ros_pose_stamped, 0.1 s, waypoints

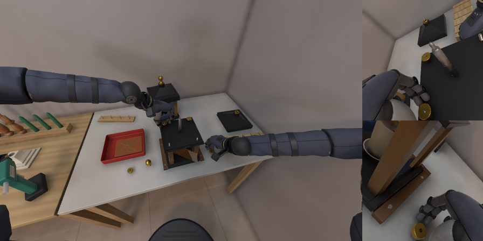R 479 -164 16, 4 -1 -100, 89 46 3, 34, tips 15 22 125, 24 71 125, 6 71 125, -10 40 66, -21 39 59. L 530 77 178, 0 0 -100, -62 79 0, 31, tips 15 -24 124, 24 -70 125, 6 -69 125, -10 -40 66, -21 -39 60. Base. Head 0 45. Camera 131 0 590, 71 0 -70, 0 -100 0
right_pose: {position: {x: 0.4786, y: -0.1635, z: 0.0158}, orientation: {x: 0.521, y: 0.854, z: 0.007, w: 0.021}}
right_gripper: {position: 0.0336}
right_thumb: {thumb_x: 0.0150, thumb_y: 0.0223, thumb_z: 0.1245}
right_index: {index_x: 0.0242, index_y: 0.0708, index_z: 0.1252}
right_middle: {middle_x: 0.0059, middle_y: 0.0709, middle_z: 0.1255}
right_ring: {ring_x: -0.0100, ring_y: 0.0403, ring_z: 0.0662}
right_little: {little_x: -0.0213, little_y: 0.0390, little_z: 0.0593}
left_pose: {position: {x: 0.5300, y: 0.0774, z: 0.1784}, orientation: {x: -0.327, y: 0.945, z: 0.000, w: 0.000}}
left_gripper: {position: 0.0311}
left_thumb: {thumb_x: 0.0148, thumb_y: -0.0236, thumb_z: 0.1243}
left_index: {index_x: 0.0237, index_y: -0.0699, index_z: 0.1253}
left_middle: {middle_x: 0.0065, middle_y: -0.0695, middle_z: 0.1253}
left_ring: {ring_x: -0.0098, ring_y: -0.0405, ring_z: 0.0661}
left_little: {little_x: -0.0215, little_y: -0.0390, little_z: 0.0598}
base: {forward: 0.0000, left: 0.0000, turn_left: 0.000}
head: {pan: 0.001, tilt: 0.782}

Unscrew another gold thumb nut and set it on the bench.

right_pose: {position: {x: 0.4778, y: -0.1644, z: 0.0135}, orientation: {x: 0.521, y: 0.853, z: 0.005, w: 0.015}}
right_gripper: {position: 0.0331}
right_thumb: {thumb_x: 0.0160, thumb_y: 0.0225, thumb_z: 0.1239}
right_index: {index_x: 0.0241, index_y: 0.0715, index_z: 0.1251}
right_middle: {middle_x: 0.0059, middle_y: 0.0701, middle_z: 0.1254}
right_ring: {ring_x: -0.0100, ring_y: 0.0403, ring_z: 0.0663}
right_little: {little_x: -0.0210, little_y: 0.0390, little_z: 0.0593}
left_pose: {position: {x: 0.5302, y: 0.0780, z: 0.1778}, orientation: {x: -0.051, y: 0.999, z: 0.001, w: 0.001}}
left_gripper: {position: 0.0308}
left_thumb: {thumb_x: 0.0153, thumb_y: -0.0243, thumb_z: 0.1244}
left_middle: {middle_x: 0.0065, middle_y: -0.0694, middle_z: 0.1254}
left_ring: {ring_x: -0.0098, ring_y: -0.0406, ring_z: 0.0662}
left_little: {little_x: -0.0213, little_y: -0.0389, little_z: 0.0599}
head: {pan: 0.008, tilt: 0.793}
